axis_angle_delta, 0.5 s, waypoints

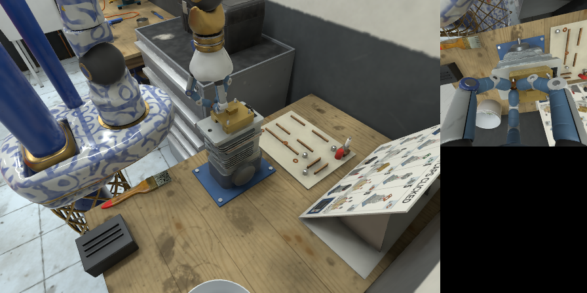R 229 -278 264, 0 1 -100, 76 -65 0, 11, tips 0 -13 132, 12 7 133, -12 7 132. Base. Camera -11 -678 622, 36 58 -73, 82 -57 -4

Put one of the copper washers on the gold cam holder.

position: 0.1 0.0 -1.2; rotation: -0.49 0.34 0.81 0.2; gripper: 0.0; thumb: 0.0 0.3 -0.2; index: -0.4 -0.2 -0.3; middle: 0.4 -0.1 -0.2
base: 0.0 0.0 0.0
